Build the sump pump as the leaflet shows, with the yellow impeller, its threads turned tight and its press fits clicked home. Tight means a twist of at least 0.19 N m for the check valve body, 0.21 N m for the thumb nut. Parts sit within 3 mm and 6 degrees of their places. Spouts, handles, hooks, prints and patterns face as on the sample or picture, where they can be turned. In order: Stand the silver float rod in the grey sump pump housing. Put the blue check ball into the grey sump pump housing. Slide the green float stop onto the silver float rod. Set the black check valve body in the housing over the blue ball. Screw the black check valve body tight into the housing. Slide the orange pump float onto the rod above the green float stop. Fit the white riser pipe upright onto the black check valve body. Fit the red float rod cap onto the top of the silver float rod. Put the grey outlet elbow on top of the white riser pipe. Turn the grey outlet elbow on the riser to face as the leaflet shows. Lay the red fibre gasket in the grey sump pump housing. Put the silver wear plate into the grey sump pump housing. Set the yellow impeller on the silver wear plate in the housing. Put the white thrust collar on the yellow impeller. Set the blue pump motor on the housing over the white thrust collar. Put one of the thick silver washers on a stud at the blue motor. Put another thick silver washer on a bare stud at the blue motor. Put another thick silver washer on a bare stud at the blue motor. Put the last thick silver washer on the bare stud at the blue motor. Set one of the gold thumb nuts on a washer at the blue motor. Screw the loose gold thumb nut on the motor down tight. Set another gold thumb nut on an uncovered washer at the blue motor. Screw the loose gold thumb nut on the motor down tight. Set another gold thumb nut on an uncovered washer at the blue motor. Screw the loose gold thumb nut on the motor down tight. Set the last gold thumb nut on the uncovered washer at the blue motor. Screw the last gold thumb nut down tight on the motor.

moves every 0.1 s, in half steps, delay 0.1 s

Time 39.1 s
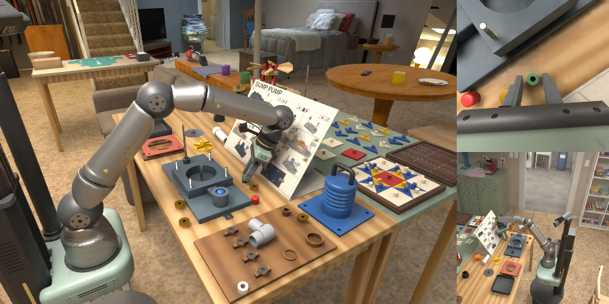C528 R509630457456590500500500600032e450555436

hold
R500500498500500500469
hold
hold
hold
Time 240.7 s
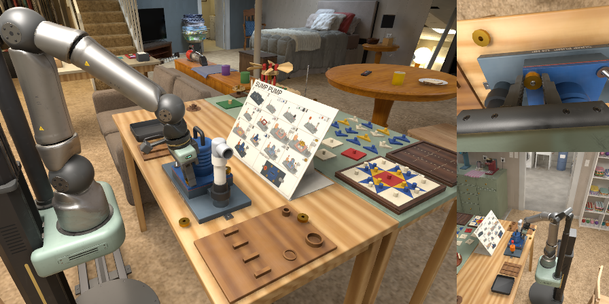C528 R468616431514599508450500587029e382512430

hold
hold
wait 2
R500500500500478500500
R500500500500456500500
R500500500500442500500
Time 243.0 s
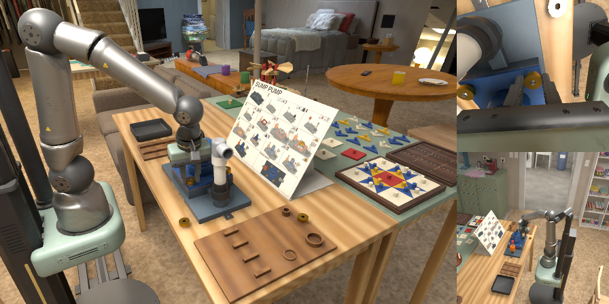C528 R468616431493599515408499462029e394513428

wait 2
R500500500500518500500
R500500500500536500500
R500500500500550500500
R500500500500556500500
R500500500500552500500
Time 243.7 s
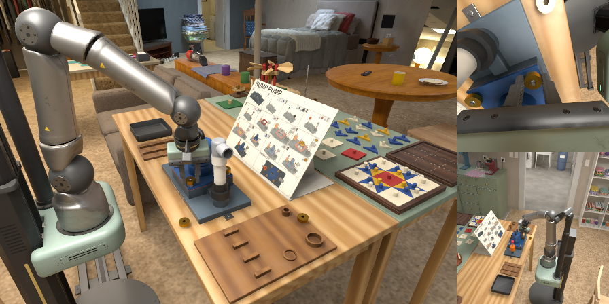C528 R468616431497599516401499485029e392512428

R500500500500542500500
R500500500500524500500
hold
hold
R500500500500512500500
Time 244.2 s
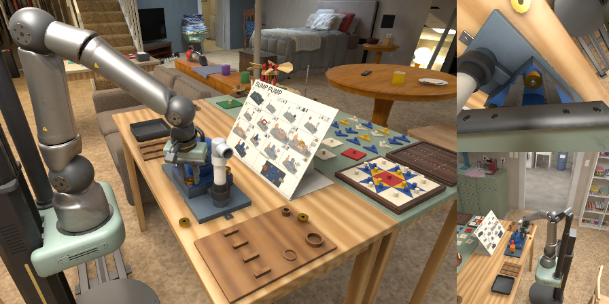C528 R468616431502599516401500515029e389512428

R500500500500524500500
R500500500500528500500
R500500500500526500500
R500500500500518500500
hold
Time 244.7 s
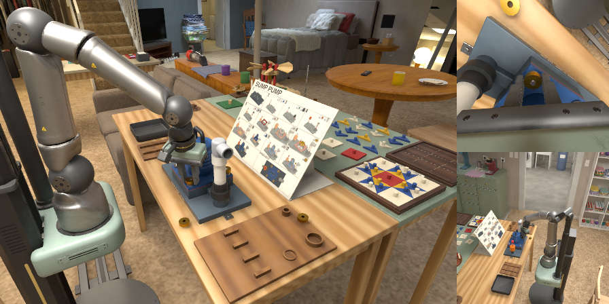C528 R468616431505599515405500532028e388512428

hold
R500500500500516500500
R500500500500534500500
R500500500500548500500
R500500500500556500500
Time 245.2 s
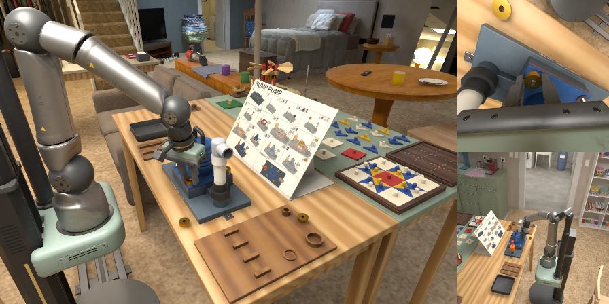C528 R468616431507599514412500547027e386512428

R498500500500552500500e486500512
R498500500500542500500
R498500500500526502500
R498500500500512502500
hold
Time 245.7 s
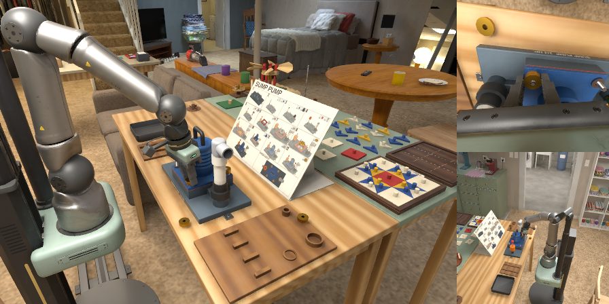C528 R468616431512599511434500575027e383512430

hold
R498500500500504500511
hold
hold
hold
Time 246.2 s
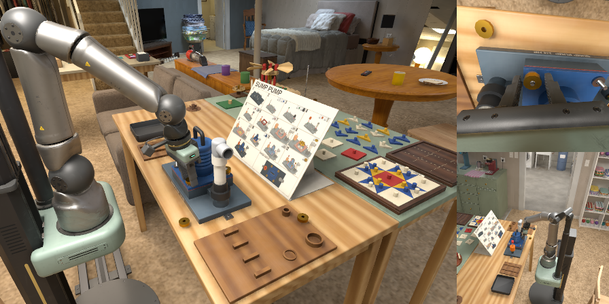C528 R468616431513599510436500577038e383512430

hold
hold
R500478488500500500503
R499460470500504500500
R494474436500510500500
R493500408500514502500
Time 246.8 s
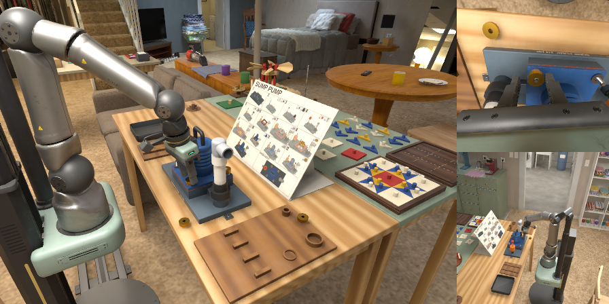C528 R468611428513599510438500578041e381512430

R491530400500516502500
R493552412500516500500
R494560442500514500500
R497554470498508500500
R498532490498504500500
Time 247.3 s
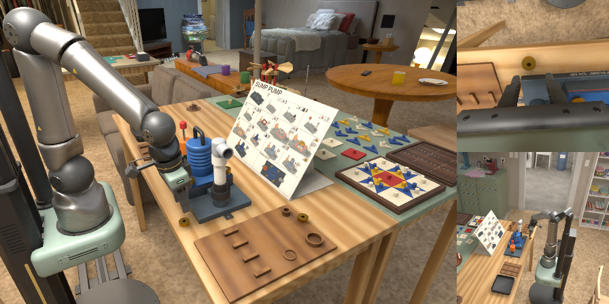C528 R466620405513599509449499586041e388512427

R500510498
hold
hold
R500516502
R502534502
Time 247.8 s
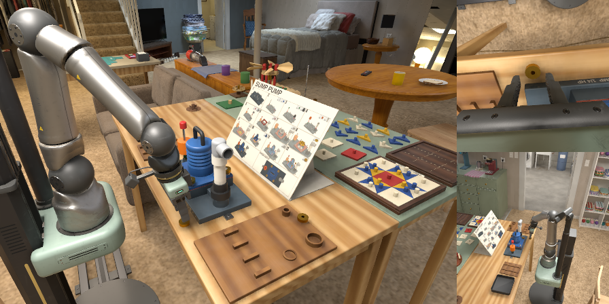C528 R466624404514599508451500587041e390512426

R504538502
R502530500
R500518500
hold
hold
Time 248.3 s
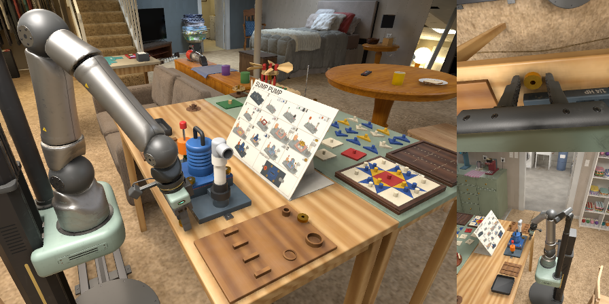C528 R466632404513599508451500587041e396513424

hold
R500500500500500500460
hold
hold
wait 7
Re496500492
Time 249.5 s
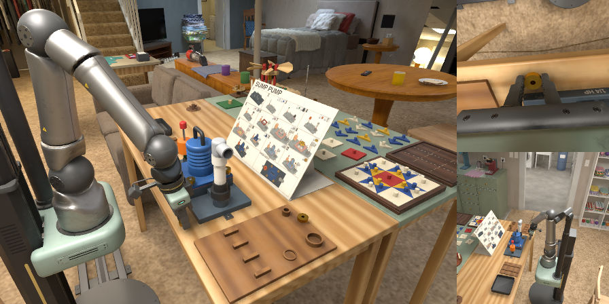C528 R466632404513599508451500587029e396513424

hold
hold
hold
Re496500492
hold
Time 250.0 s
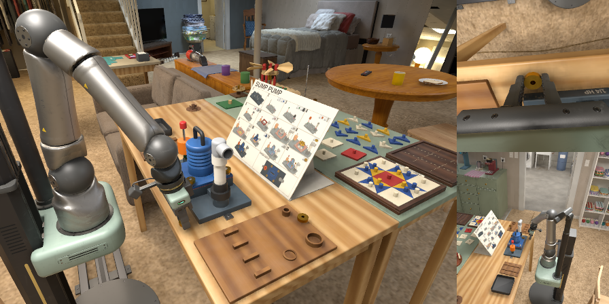C528 R466632404513599508451500587029e396513423

hold
R488482506
R474462511500504500500
R453450531500510500500e435496586
R438450550500514500500
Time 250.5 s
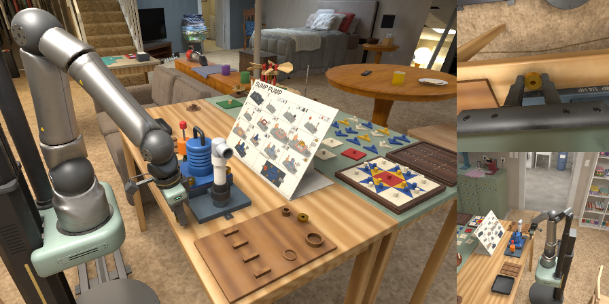C528 R463628405514599508452500588029e391512427

R438452568500518502500
R448456580500518502500
R461460589500520502500e415536598
R471460595502520500500e421542586
R483464598502520500500e434540568
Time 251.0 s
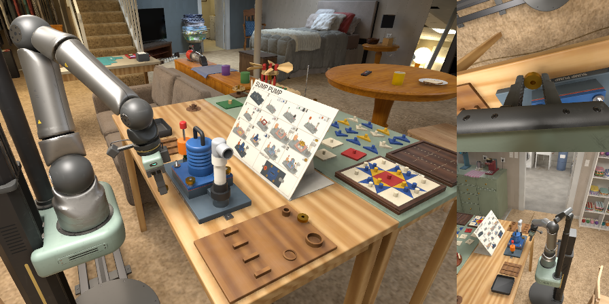C528 R449615424514599504467501594029e367518457

R495468600502520500500e448536552
R513474602502518500500e469522527
R525480597502516500500e490508510
R530494573502510500500e510498502
R529504547502506500500
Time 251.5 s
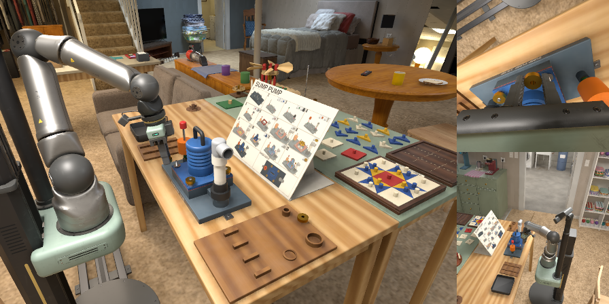C528 R448608448515599502483501599029e356526470

R519504521
R508502508
hold
hold
R500510498500500498500
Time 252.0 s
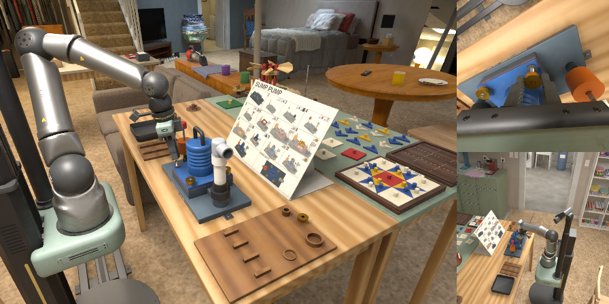C528 R453609457515599502487500599029e359525470

R500522498
R500526500
R500524500
R500516500
hold
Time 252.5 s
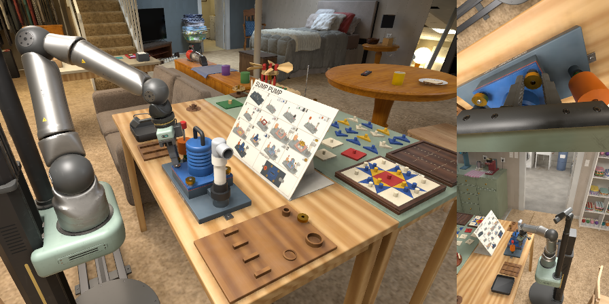C528 R453614457515599502487500599029e361524469

hold
R500500500500518500500e497512522
R500500500500536500500
R500500500500548500500
R500500500500554500500e500534556
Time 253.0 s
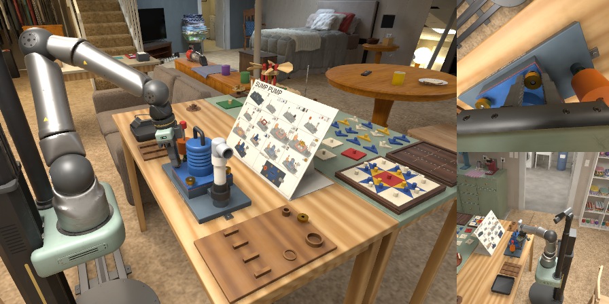C528 R453615457516599500501500600028e361526473

R500500500500548500500
R500500500500538500500
R500500500500522500500
hold
hold
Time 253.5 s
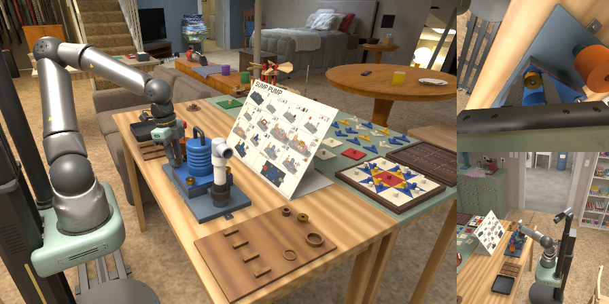C528 R453615457514599494538500592028e361533483

R500500500500500500540
R500500500500500500540
R500500500500500500540
hold
hold
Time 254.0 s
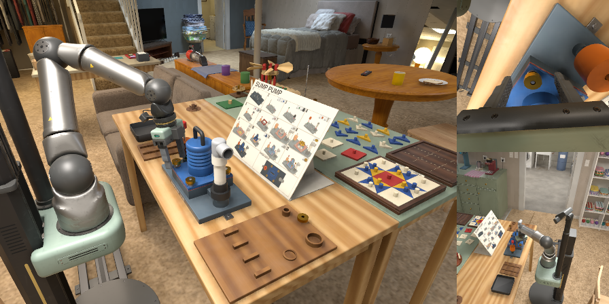C528 R453615457514599494539500592070e361533484

hold
R493506480e498500500
R487510462e500496496
R501506462e516488490
R521502473
R519500469
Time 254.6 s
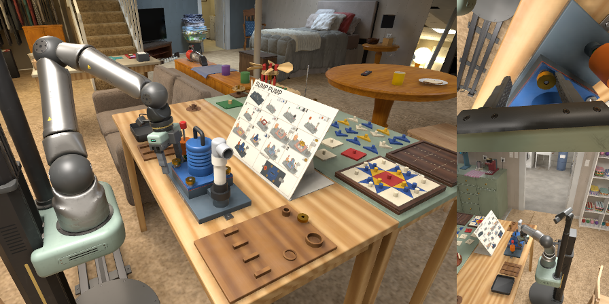C528 R452616451514599495539499592071e362531482

R503500458
R481500457
R465500469
R462500489e472512509
R458500507
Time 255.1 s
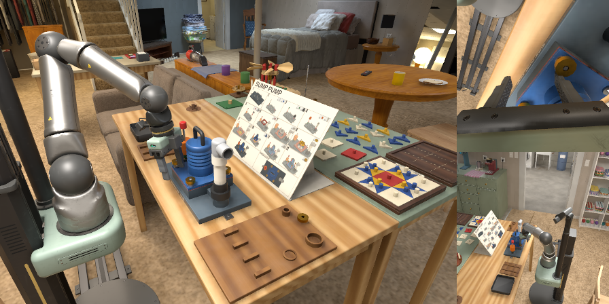C528 R453616443515599494540500592070e365529480

R459500519
R467500523
R481500533
R497500538
R515500538e500508510
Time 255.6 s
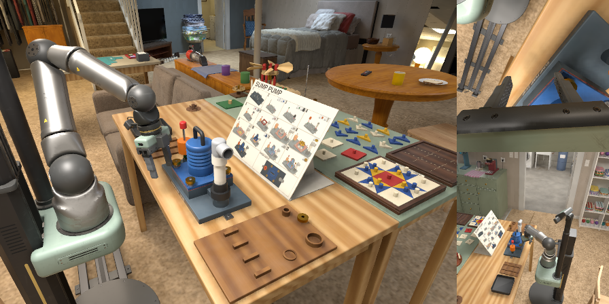C528 R444616446514599494539500592069e355534483

R527500531e516500508
R538498513
R542498495
R541498481
R533498475
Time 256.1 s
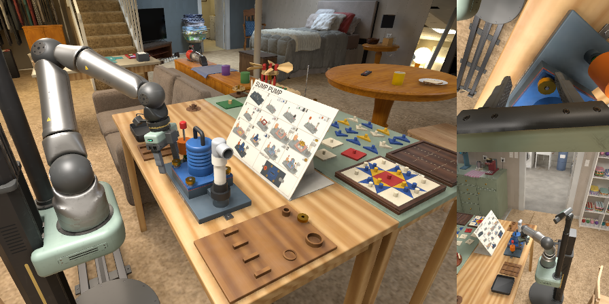C528 R450616452514599494538500593071e360533483

R519498467
R503498458e516492496
R483498455
R467500467
R462502491
